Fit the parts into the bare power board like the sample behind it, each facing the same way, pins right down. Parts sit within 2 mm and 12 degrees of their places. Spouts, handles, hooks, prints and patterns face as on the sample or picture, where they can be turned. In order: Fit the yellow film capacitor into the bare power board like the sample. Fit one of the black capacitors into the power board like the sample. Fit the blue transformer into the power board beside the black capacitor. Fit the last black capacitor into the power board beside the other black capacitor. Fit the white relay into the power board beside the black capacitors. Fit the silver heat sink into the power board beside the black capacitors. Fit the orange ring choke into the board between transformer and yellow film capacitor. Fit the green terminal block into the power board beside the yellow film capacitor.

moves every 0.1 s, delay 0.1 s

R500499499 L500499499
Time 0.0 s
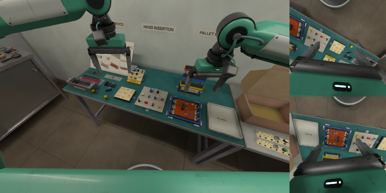C548 R556577326499600500400499502110e640535288 L468561337499600499400499501110e381519308

R502499499 L501501500500502500500
R507499498 L504504502500504500500
R515499497 L510509507500505500500
R525499495 L516515511500505500500
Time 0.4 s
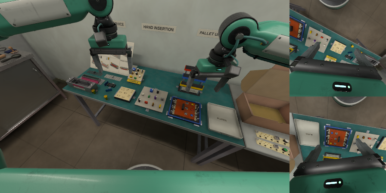C548 R560577326499600500400499502110e643537286 L470564339499600499400499507110e383520311

R531500495 L522520515501505500500
R533499494 L526524518501506500500
R533499494 L528527520500506500500
R532500494 L527527520500505499500
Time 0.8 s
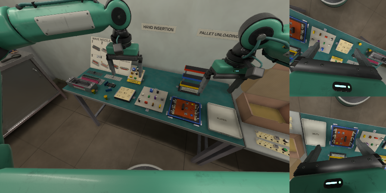C548 R574577324499600500400499502110e650542274 L481574347499600499401499515110e393525319

R530499495e512506475 L527527520501506499500e528512517
R526499495 L528526520501506500500e530511516
R518499496 L527525519501505500500e530514515
R511499498 L527527520501505499500e530517514
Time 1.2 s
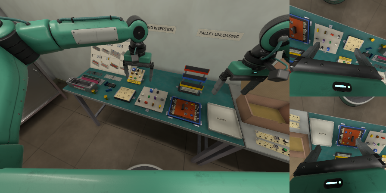C548 R586577322499600500400499502110e655545263 L494587356499600499403499523110e406531326

R505498499 L526527520501506499500e530517513
L527527520500506499500e532517512
L527525519501505500500
L525524518501505500500
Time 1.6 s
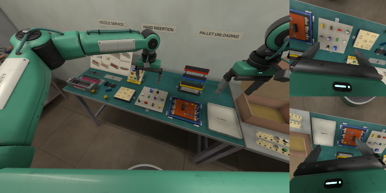C548 R587577322499600500400499501110e655545262 L506599366499600499405500532110e420538331

L521520516501506499500
L517516512501506499500
L511510508501505500500
L507506505500505500500
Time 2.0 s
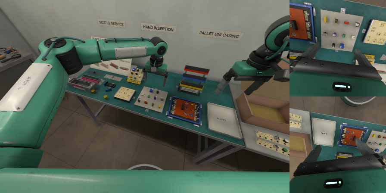C548 R587577322499600500400499502110e655545262 L514607371499600500408500540110e430544333

L504502502500504499500
L500500500
hold
hold
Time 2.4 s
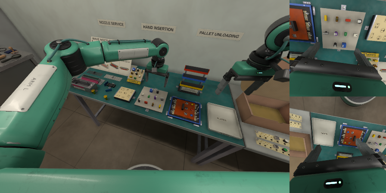C548 R587577322499600500400499502110e655545262 L515608372500600500410500543110e431545333

hold
hold
hold
R498498498 L498498498
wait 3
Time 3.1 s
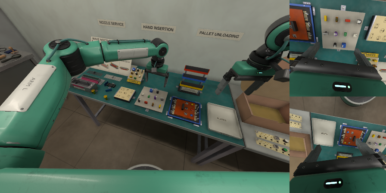C548 R587577322499600500400499502110e655545262 L515608372500600500410500543110e430544333

L501501495500499500460
L502505490500499500460
L504510483500498500460
L506514476500498500460e500503500
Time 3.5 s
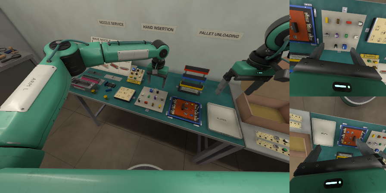C548 R587577322499600500400499502110e655545262 L516610368500600500409500541064e430545333

L508518471500498500461
L509521470500498500500
L508524470500498500500
L507524472500498500500
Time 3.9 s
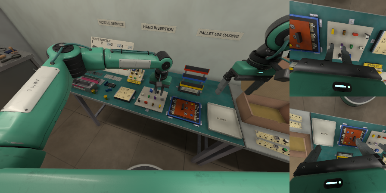C548 R587577322499600500400499502110e655545262 L520620355500600500408500538025e431548334

L505522479500497500500
L504519486
L502514492500498499500e503505500
Re499499501 L500509496e503502501
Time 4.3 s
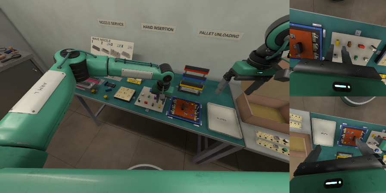C548 R587576322499600500400499502110e655544262 L522628349500600500406500535025e433551334

L499503499500499500500e501502500
Le501502500
hold
hold
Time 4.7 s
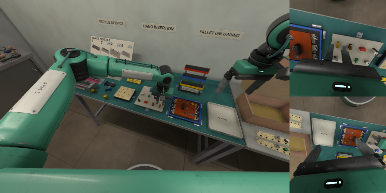C548 R587575322499600500400499502110e655544262 L522629349500600500406500534025e433551334

L499503500
L499507500
L500509500
L500509500500501500500
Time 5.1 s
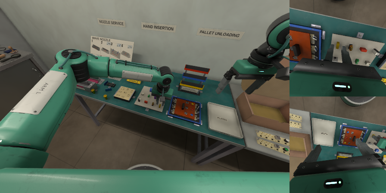C548 R587576322499600500400499502110e655544262 L522631349500600500406500534025e433553334

L499509500
L499509500
L499507499
L499505499499501500500
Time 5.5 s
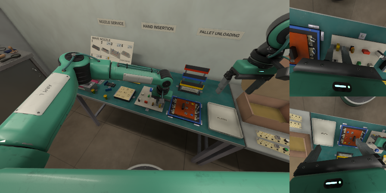C548 R587576322499600500400499502110e655544262 L522636349500600500406500535025e434556334

hold
L499499499500500500500
hold
L499499500500500500483
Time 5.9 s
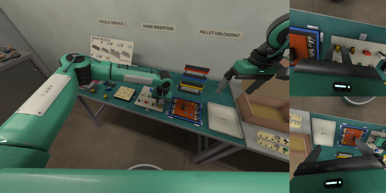C548 R587576322499600500400499502110e655544262 L522636349500600499407500535025e434556334

hold
hold
hold
hold
L499499499501500500497
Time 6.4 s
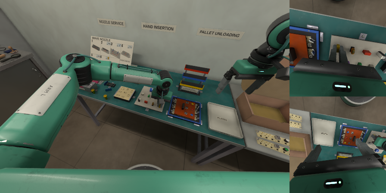C548 R587576322499600500400499502110e655544262 L522636349500600499407500536009e434556334

hold
hold
L499495499
L499489499
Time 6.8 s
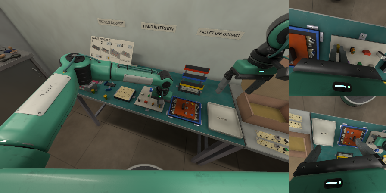C548 R587576322499600500400499502110e655544262 L522636349500600500407500536008e434556334

L496479500500504500500
L491473501500509500500e491485499
L482477505500514500500e483485498
L473484508500517500500
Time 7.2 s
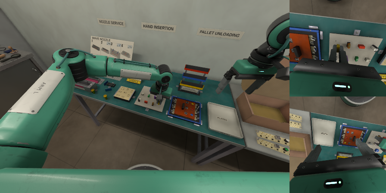C548 R587575322499600500400499502110e655544263 L518626351500600500412500547008e429550334

L468491509500518500500
L467496510500518500500
L466499510500518500500
L466499510500519500500
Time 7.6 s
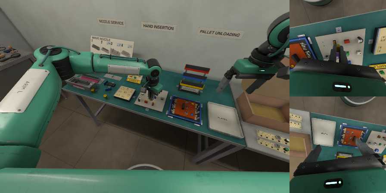C548 R587575322499600500400499502110e655544262 L504623355500600499428500570008e416549332

L467499510500519500500e474499494
L466499510500518501500e474499493
L467499510501517501500e477499493
L467500509500518500500e476501492
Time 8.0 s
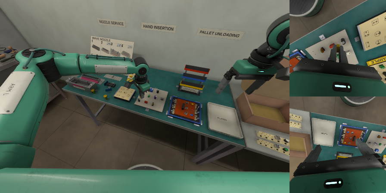C548 R587576322499600500400499502110e655544262 L488624361499600500454500589008e404549329

L466499510500519500500e475503491
L466499510500518500500e477503491
L467499510500518500500e479502491
L467499510500518500500e479501490
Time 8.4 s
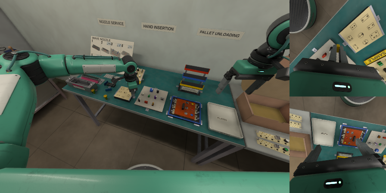C548 R587576322499600500400499502110e655544262 L473624365500600499481501598008e393550325

L466499509501518501500e480502490
L466499510501518501500e481502490
L467501510500518500500e482503490
L468504509500518500500e483505490
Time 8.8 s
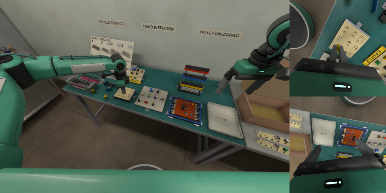C548 R587576322499600500400499502110e655545262 L460625369499600499505501600008e384551320

L473507508500518500500e487505492
L480509506500518500500e492505495
L489509503500514500500
L495507500501509500500
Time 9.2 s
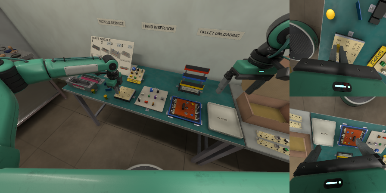C548 R587575322499600500400499502110e655544262 L452628372500600499530501595008e380553317

L499504499501505500500
L500501499
hold
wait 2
L499503500499500500500
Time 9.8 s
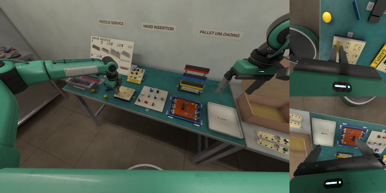C548 R587575322499600500400499502110e655544262 L451630372500600500534500594008e379554317

L499507500
L499507500
L499505500
L499505499
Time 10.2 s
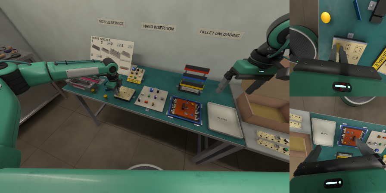C548 R587576322499600500400499502110e655544262 L451633373500600499534501594008e380555317

L499504499
L500502499
hold
hold
L499502499500500500510
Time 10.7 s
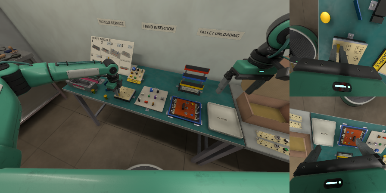C548 R587576322499600500400499502110e655544262 L451633373500600499534501594008e380556318

hold
hold
L500499499500500500500
L500498499
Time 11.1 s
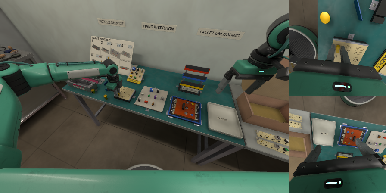C548 R587575322499600500400499502110e655544262 L451634373499600499534501594018e380556317

L499494499
L501490499
L508485497
L518482494
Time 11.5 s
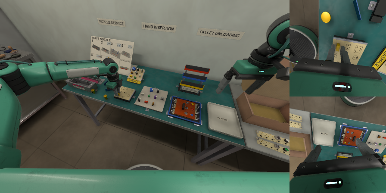C548 R587575322499600500400499502110e655544262 L453630372499600499534501594018e381554318

L530485490e517490510
L539492488500501500500
L542497487
L542499487500500500514
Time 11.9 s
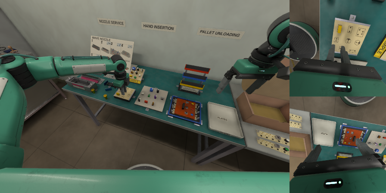C548 R587575322499600500400499502110e655544262 L468626368499600499535501594018e390551323

L541500487
L537501488e528499512
L530503491
L522504493
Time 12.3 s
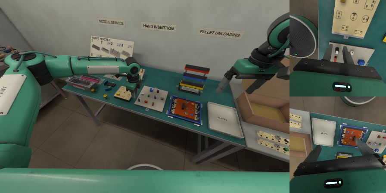C548 R587575322499600500400499502110e655544262 L485627363499600499535501594032e401551328

L513505495500501499500
L505505498
L501503499
hold
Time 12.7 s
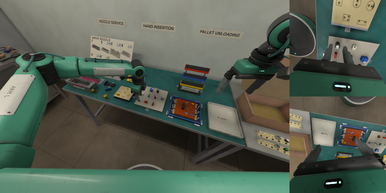C548 R587575322499600500400499502110e655544262 L489629362499600499536501593032e404553329

hold
Re500497501 L499503498
L499508498
L500510499
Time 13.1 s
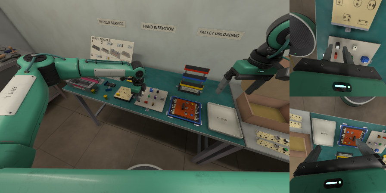C548 R587576322499600500400499502110e655545262 L489632362499600499536501593032e405555329

L500511499
L499507499501500500500
L499504499
L499502499
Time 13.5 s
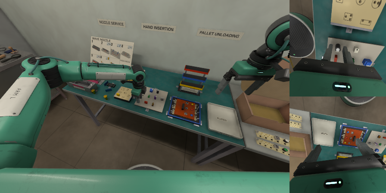C548 R587576322499600500400499502110e655545262 L489636362499600500536501593032e405557329

hold
hold
L499499500500500500478
hold
hold
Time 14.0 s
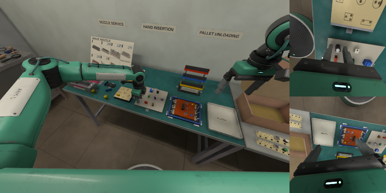C548 R587576322499600500400499502110e655545262 L489636362499600500536501593019e405557330

hold
hold
hold
L499494499
L499489499500499500500
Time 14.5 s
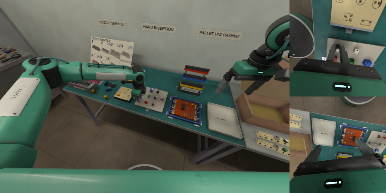C548 R587576322499600500400499502110e655545262 L489635362499600500536501593016e405557329

L499486499500495500500
L499484500500491500500
L496484503500487500500
L494486505500483500500e498492499
